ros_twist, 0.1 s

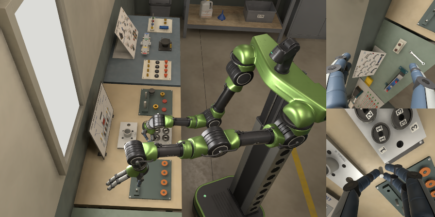R 568 -330 948, 1 1 -100, -61 79 0, 8, tips 0 -10 146, 12 18 147, -12 11 148. L 846 160 1352, 49 -4 -87, -87 -1 -49, 126, tips 0 75 145, 12 -74 147, -12 -74 147. Base. Camera 972 828 2561, -27 -63 -73, -93 35 4

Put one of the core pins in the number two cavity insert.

right_twist: {linear: {x: -0.150, y: -0.160, z: -0.011}, angular: {x: -0.04, y: 0.03, z: 0.11}}
right_gripper: {position: 0.000}
right_thumb: {thumb_x: 0.000, thumb_y: 0.000, thumb_z: 0.000}
right_index: {index_x: 0.000, index_y: 0.000, index_z: 0.000}
right_middle: {middle_x: 0.000, middle_y: 0.000, middle_z: 0.000}
left_twist: {linear: {x: 0.000, y: 0.000, z: 0.000}, angular: {x: 0.00, y: 0.00, z: 0.00}}
left_gripper: {position: 0.126}
left_thumb: {thumb_x: 0.000, thumb_y: 0.000, thumb_z: 0.000}
left_index: {index_x: 0.000, index_y: 0.000, index_z: 0.000}
left_middle: {middle_x: 0.000, middle_y: 0.000, middle_z: 0.000}
cmd_vel: {linear: {x: 0.000, y: 0.000}, angular: {z: 0.00}}
